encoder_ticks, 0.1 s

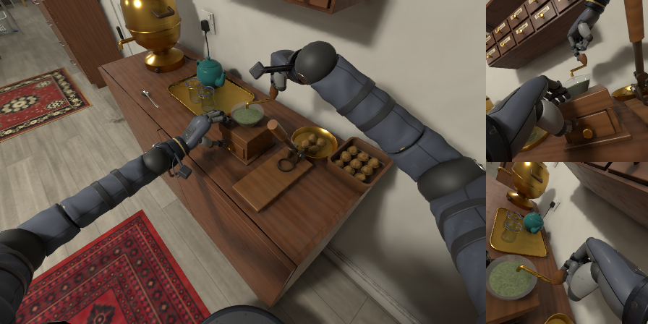R joints 68 23 -57 93 28 -70 44, 695 -66 213, 37 10 -93, 90 21 38, 0, tips 21 44 81, 17 51 125, 6 44 74, -10 40 66, -22 39 60. L joints 35 41 -51 91 7 9 57, 633 71 89, 51 -66 -55, -53 27 -81, 44, tips 15 -18 124, 21 -76 125, 4 -76 125, -13 -77 121, -27 -79 109. Torso joints 660. Camera 136 -18 549, 64 5 -77, 6 -100 -2
2826,2310,1404,3101,2370,1251,2546,0,21,44,81,17,51,125,6,44,74,-10,40,66,-22,39,60,2442,2512,1463,3086,2128,2152,2697,44,15,-18,124,21,-76,125,4,-76,125,-13,-77,121,-27,-79,109,660

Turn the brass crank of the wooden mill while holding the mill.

2805,2345,1405,3210,2363,1190,2586,0,21,44,81,16,49,125,6,44,74,-10,40,66,-22,39,60,2445,2514,1451,3079,2133,2147,2706,29,15,-18,124,21,-76,125,3,-66,122,-12,-66,120,-27,-79,109,659
